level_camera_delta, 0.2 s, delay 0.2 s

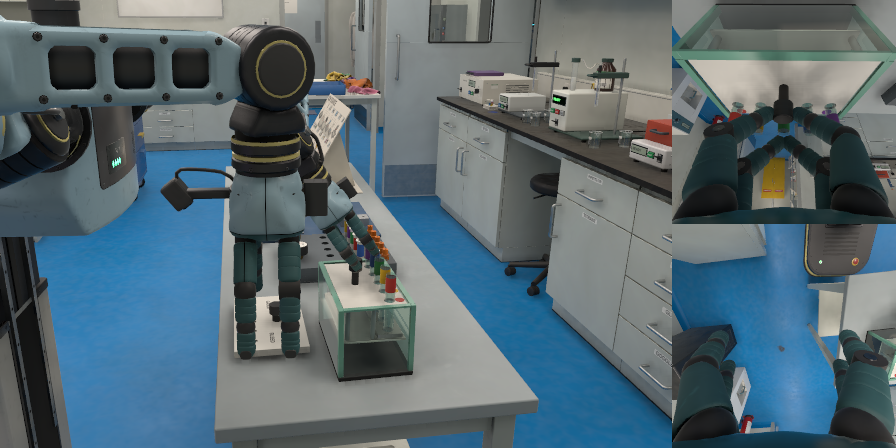R -60 262 532, 0 100 0, -6 0 100, 112, tips 19 -66 131, 19 66 131, -19 66 131, -19 -66 131. L 44 369 948, 55 83 8, -17 1 99, 16, tips 18 15 130, 19 -17 131, -19 -5 130, -19 6 130. Base. Camera 540, 0 32 95, 100 0 0

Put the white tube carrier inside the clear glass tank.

R500500500500500500500 L500511500500500500485t500489496i500518492m500517491r500483491
